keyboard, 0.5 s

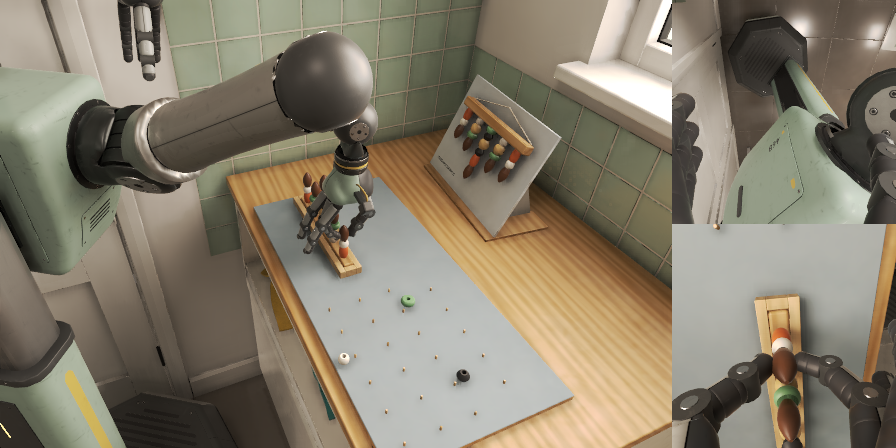R 21 629 761, -6 100 -1, -92 -6 -40, 13, tips 0 -16 143, 23 83 143, 0 15 145, -23 79 145. L -309 318 818, -7 98 -21, 38 -17 -91, 126, tips 0 76 145, 23 -74 147, 0 -74 147, -23 -74 147. Camera 728, 1 63 78, 100 -1 0

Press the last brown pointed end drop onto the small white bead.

R> r12 x13 thumb 0 -4 4 index 0 -4 2 middle 0 5 6 ring 0 -3 0 L> d1
